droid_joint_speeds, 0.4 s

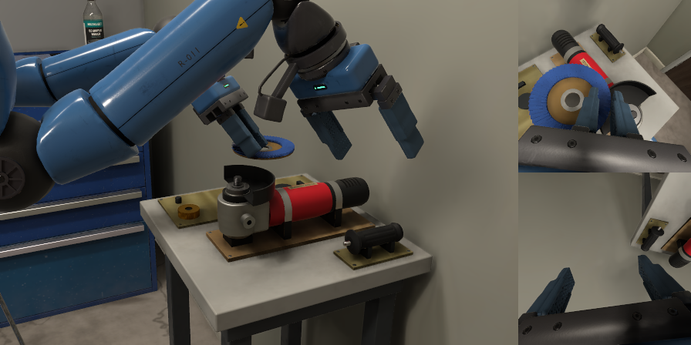R joints 9 7 122 0 -93 -30, 553 -288 247, 57 -9 -82, -27 92 -28, 94. L joints -15 4 105 21 -73 149, 539 8 156, 45 -49 -75, -73 -68 0, 21. Torso joints 841. Base. Camera 157 -781 449, 41 83 -36, 90 -44 2

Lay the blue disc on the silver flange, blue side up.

[0.00, 0.00, -0.01, 0.00, 0.00, 0.00, 0.00, -0.42, -0.25, 0.23, -0.20, 0.13, 0.33, 1.00, 0.000, 0.000, 0.000, 0.000]
